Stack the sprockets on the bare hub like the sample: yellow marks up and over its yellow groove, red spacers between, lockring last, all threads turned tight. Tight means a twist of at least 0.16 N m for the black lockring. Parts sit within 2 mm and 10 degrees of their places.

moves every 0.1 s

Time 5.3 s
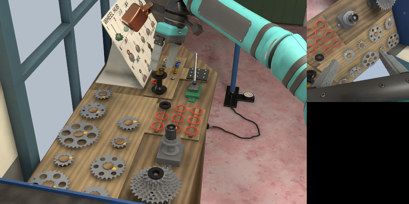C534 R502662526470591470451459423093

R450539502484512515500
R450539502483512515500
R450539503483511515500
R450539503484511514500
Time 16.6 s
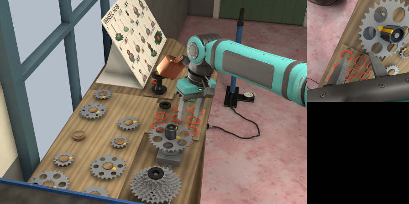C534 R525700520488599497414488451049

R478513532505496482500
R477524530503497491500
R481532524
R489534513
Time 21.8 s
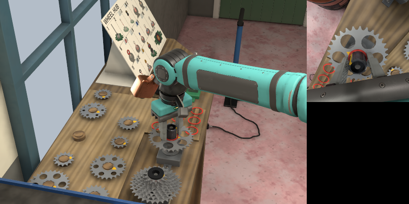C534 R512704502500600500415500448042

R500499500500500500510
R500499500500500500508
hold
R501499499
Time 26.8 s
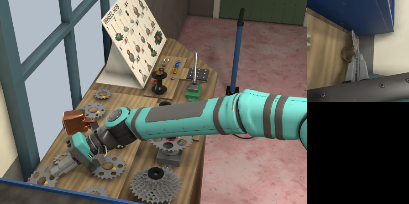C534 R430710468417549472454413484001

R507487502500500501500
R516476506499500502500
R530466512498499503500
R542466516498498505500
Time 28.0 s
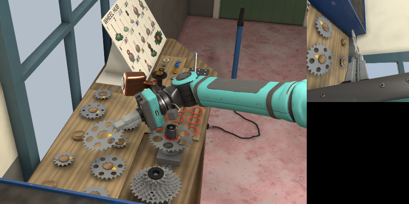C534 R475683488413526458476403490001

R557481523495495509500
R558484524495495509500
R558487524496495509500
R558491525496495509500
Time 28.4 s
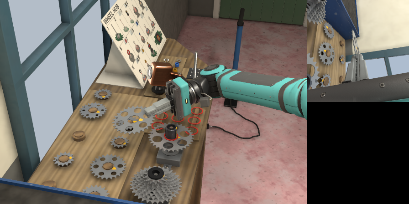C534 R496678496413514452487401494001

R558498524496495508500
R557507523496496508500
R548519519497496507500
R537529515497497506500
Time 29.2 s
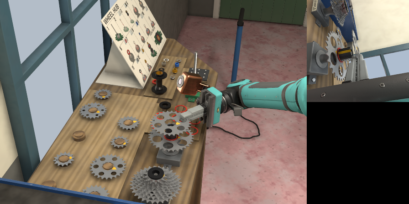C534 R519692507416500446500400500001

hold
hold
hold
R502503499500501500500
R504507499500503500500
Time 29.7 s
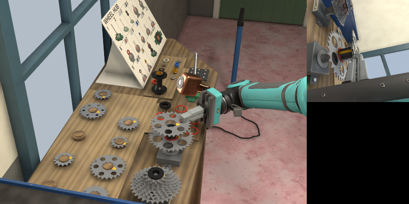C534 R519692507416500446500400500001

R504508499
R502505499
R501504499
R501505499
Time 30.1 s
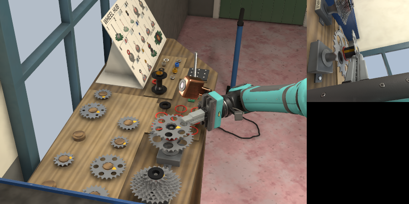C534 R520695507415500448500400500001

R501508498
R500509498
R500511499
R501510499
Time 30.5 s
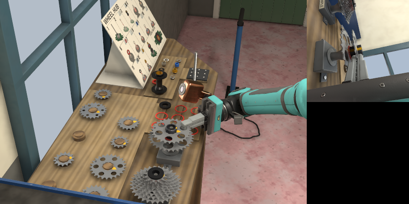C534 R520699507415500448500400500001

R501508499
R501504499
R500501499
hold
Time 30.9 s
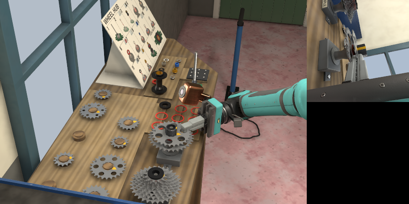C534 R520701507415500448500400500001

hold
hold
R501496499500500500513
R501493499
R504494501
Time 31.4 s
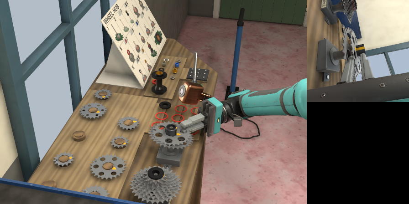C534 R520700507415500448500400500014

R509496504
R518499510
R526499514502500498500
R523499516508500489500
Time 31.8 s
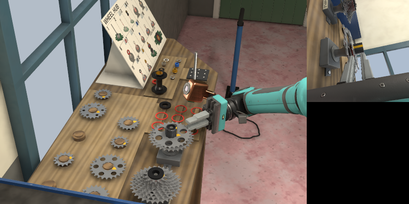C534 R525700510415500448500400500014

R516500515514500478535
R506503514518500470500
R502507514520500468500
R500511515520500468500
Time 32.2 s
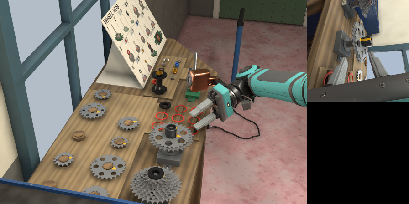C534 R529701515421536451469407481049

R499512514520500468500
R500512513520501468500
R501512512521500468500
R501512513521500468500
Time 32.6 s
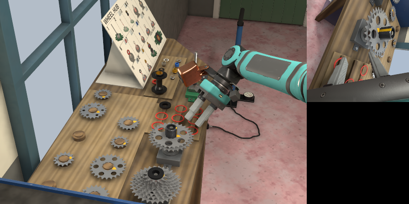C534 R529706521443574465436433461049

R502512513520500467500
R502513513520500468500
R503513512520500468500
R503515510518500472500
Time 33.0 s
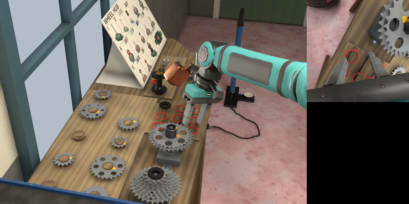C534 R529711526478597486418474450049

R503516507515500477500
R502512503509500486500
R501506501
hold
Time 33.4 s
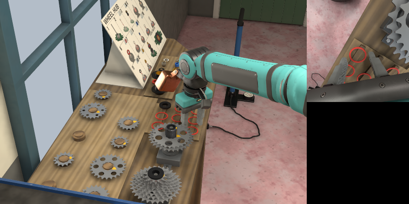C534 R530716528499600500415499448049

R501499499
hold
hold
hold
R501499498
hold
hold
R500499498
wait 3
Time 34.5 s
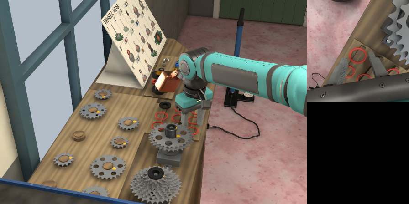C534 R530716528499600500415499448049

R500505500
R499510500
R499511500
R500507499
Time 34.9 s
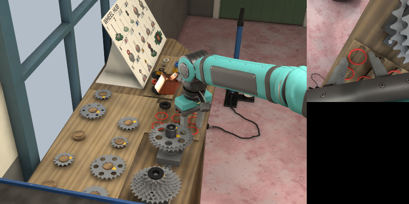C534 R529719528499600500415499448049

hold
hold
hold
R500499499501500500481
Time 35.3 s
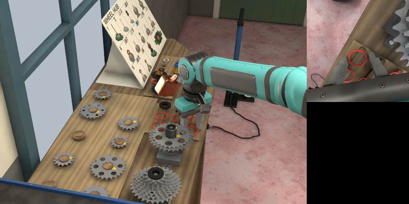C534 R530720528499600500415499448049

hold
hold
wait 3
R500486498
R500473497
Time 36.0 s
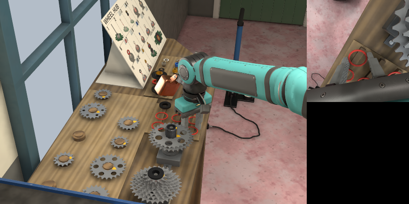C534 R529719528500600500415500448042

R496458492500500500500
R492453485
R485451476
R481454469
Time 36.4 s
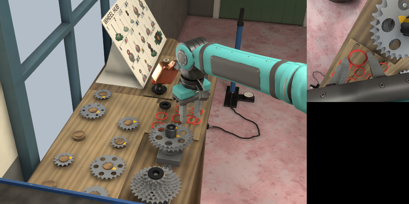C534 R527704524500600500415500448042

R476460462
R474467459
R474475459
R476484462
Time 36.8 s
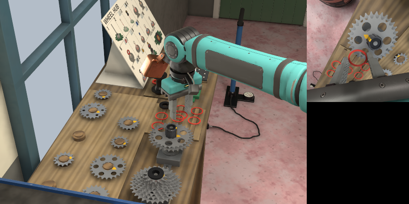C534 R518691510500600501415500448042

R481497470
R487505479
R493507488
R498503495
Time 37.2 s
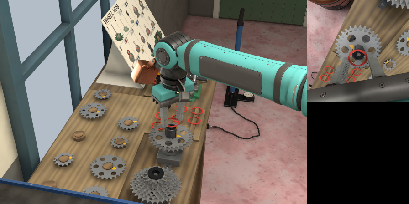C534 R512692502500600500415500448042

hold
hold
hold
R500503500
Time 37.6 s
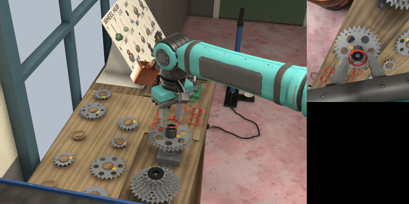C534 R512692501500600500415500448042

R500506500
R501506500
R501503499
hold
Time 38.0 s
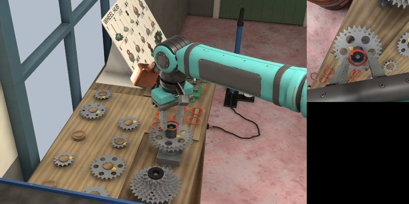C534 R512694502500600500415500448042

hold
hold
R501500499
R501501499
R501503499
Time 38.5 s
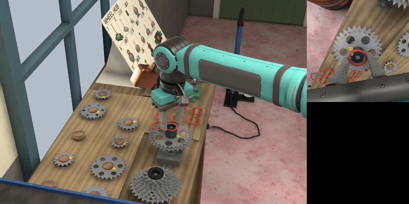C534 R512695501500600500415500448042

R500505500
R500509500
R501512499
R501515499
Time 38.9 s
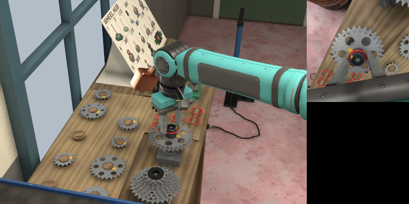C534 R512698502500600500415500448042

R501515499
R500511499
R500506499
R501502499
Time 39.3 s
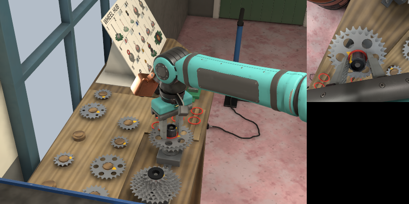C534 R512702502500600500415500448042

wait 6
R501499500
hold
hold
hold
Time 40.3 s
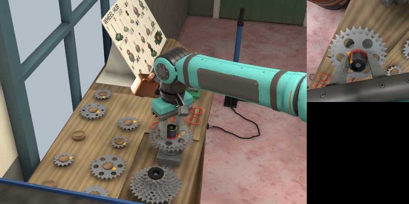C534 R512703502500600500415500448042

R501499499500500500510
R501499499500500500508
hold
hold
R500492499500500501540
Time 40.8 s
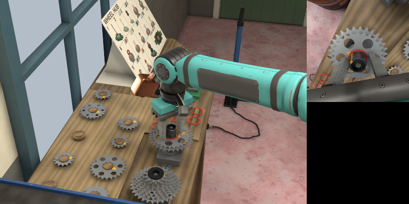C534 R512703502500600500415500448050

R500480499500500501540
R494469497500497500540
R481465492500492500529
R466475487500486500500
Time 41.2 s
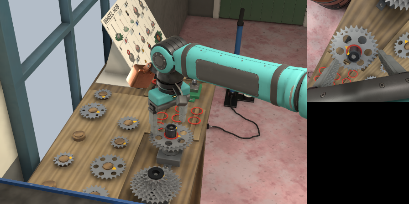C534 R508693500499600500418499443090

R456490484500482500500
R453504483500479500500
R454511483500479500500
R456515483500478500500
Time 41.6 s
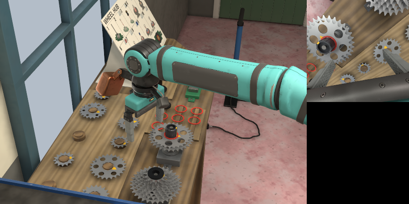C534 R491694495500600500435500424110

R458517484500479500500
R458520485500479500500
R459523485500479501500
R461527485500479501500
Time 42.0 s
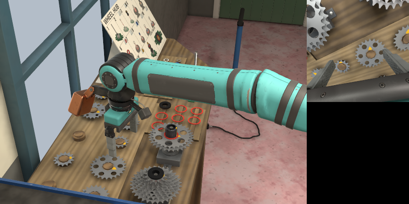C534 R476702489500600500458500409110

R464530486500481501500
R472531489500485500500
R482530493500490500500
R492523496500494500500
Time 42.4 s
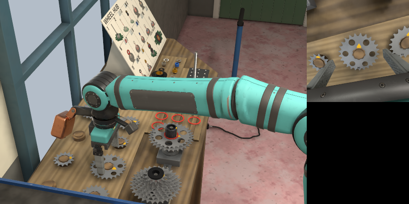C534 R466713486500600500475501403110

hold
hold
R501499500
hold
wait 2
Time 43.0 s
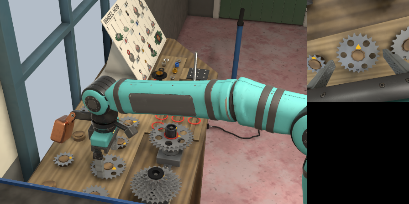C534 R466715486500600500476500403110

R500505499
R500511499
R500512499
R501508499
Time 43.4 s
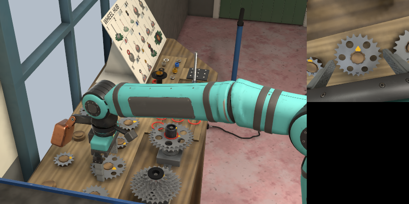C534 R465719486500600500476500403110

hold
hold
hold
R501499500500500500480
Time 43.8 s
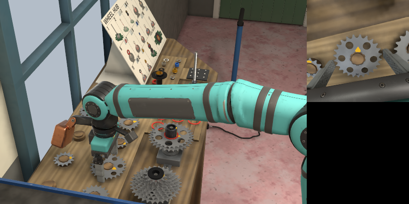C534 R465720486500600500476500403109

hold
hold
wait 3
R500492499
R503484500
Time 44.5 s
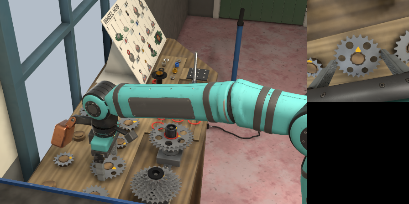C534 R465719486500600500476500403102

R513472504500498500500
R527464508500496500500
R539460513500493500500
R547459515500492500500
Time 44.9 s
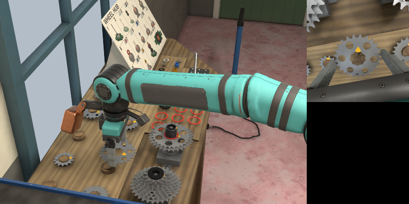C534 R473708488500600500480500402102

R551462517500491500500
R553464517500491500500
R554466517500491500500
R554469518501491499500
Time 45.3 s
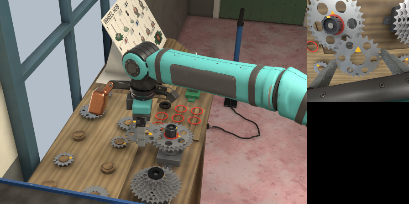C534 R494694495499600500493500400102

R553475518501492499500
R550483516501493499500
R538498512500495499500
R524509508
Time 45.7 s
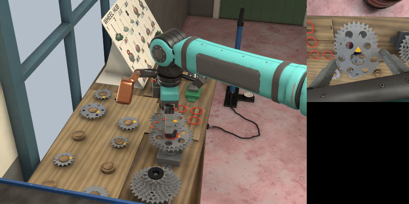C534 R510689501500600500502500400102

R511512504
R504506501500499500500
hold
hold
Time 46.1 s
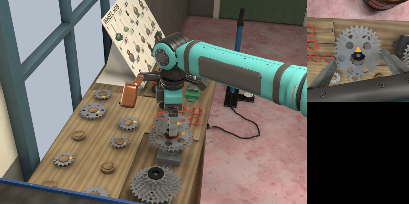C534 R512692502500600500503500400102

hold
R500505498
R500510498
R501512498
R501510499
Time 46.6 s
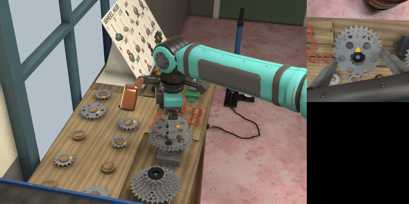C534 R512695502500600500503500400102

R501509499
R500511499
R501513499
R501514499
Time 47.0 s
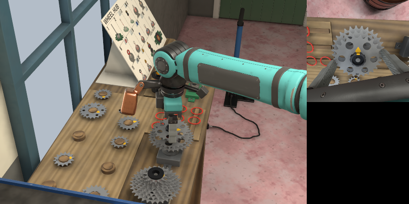C534 R512698502500600500503500400102

R500514499
R500506499
hold
hold
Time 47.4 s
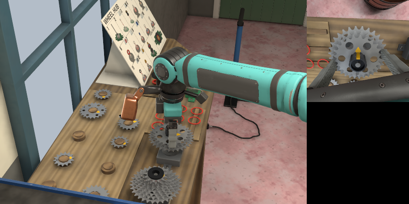C534 R512702501500600500503500400102

R501500499500501500510
hold
hold
hold
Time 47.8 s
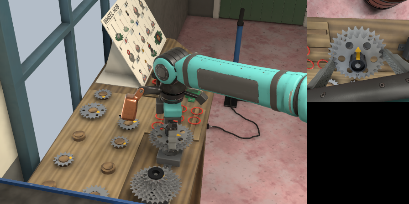C534 R512703501500600500502500400110

R500496499
R500484499
R500471501501499500460
R498458510501495500460
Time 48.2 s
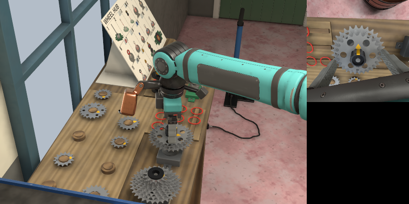C534 R511697502500600501502501400090

R495455523500490500460
R489464540500486500470
R486481553500483500500
R485502558500481500500
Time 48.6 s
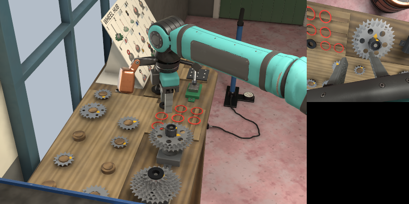C534 R507685516500600501520501402049

R486519556500480500500
R488536546500480500500
R491547535500481500500
R494553521500484500500
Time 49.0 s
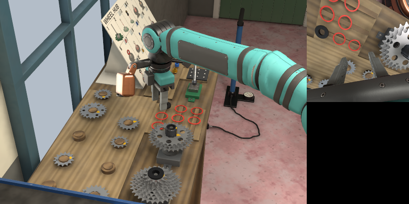C534 R503699533500600500544500410049

R497552511501487500500
R500544503501492500500
R501534500
R501520499500499500500
